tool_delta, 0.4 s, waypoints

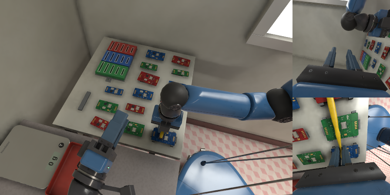R 101 626 266, 0 100 -1, 97 0 -25, 10. L -36 397 190, 41 -14 90, 0 99 15, 34. Base. Camera 653, 5 84 54, 100 -6 0

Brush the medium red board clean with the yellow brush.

R501527502500500500490 L499501500500500500500 B500500500
